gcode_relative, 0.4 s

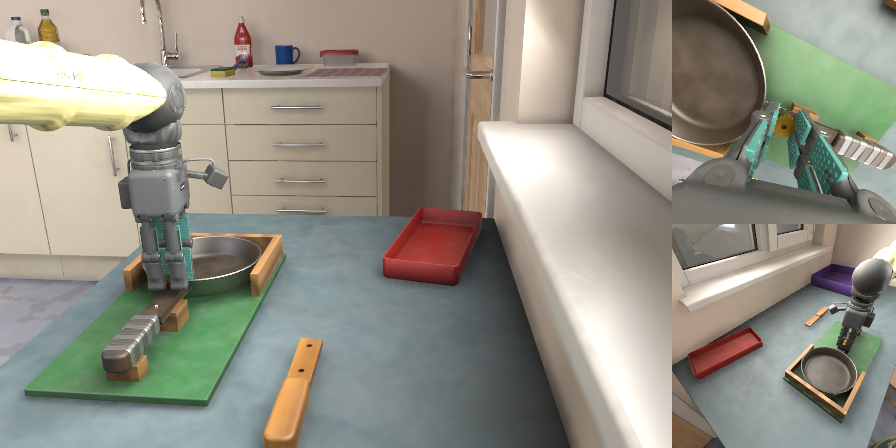R 597 -207 77, 0 0 -100, -16 -99 0, 23. Camera 717 -999 409, 13 93 -33, 99 -14 -3

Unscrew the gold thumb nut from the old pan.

G91 G1 X-0.7 Y-0.4 Z0.8 A-0.6 B-0.3 C15.6 S17.8
